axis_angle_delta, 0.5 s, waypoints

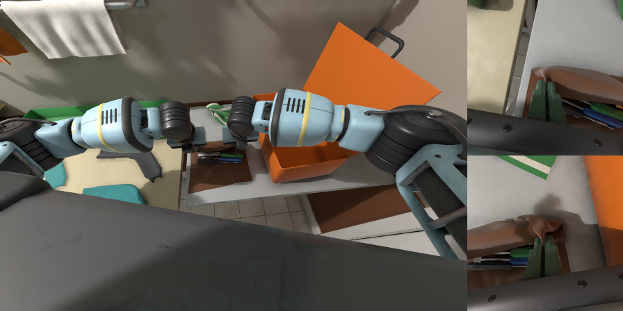R 528 51 841, 30 8 -95, 29 -96 1, 3. L 488 210 838, 30 8 -95, 28 -96 1, 2. Base. Head 9 57. Camera 178 11 1308, 53 9 -84, 16 -99 0

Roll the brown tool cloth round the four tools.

right position: -3.0 -1.0 -0.4; rotation: 0.27 -0.96 0.00 8.4; gripper: 0.3
left position: -2.7 -0.8 -0.6; rotation: 0.30 -0.95 0.05 8.0; gripper: 0.2
base: 0.0 0.0 0.0
head: -0.1 0.0
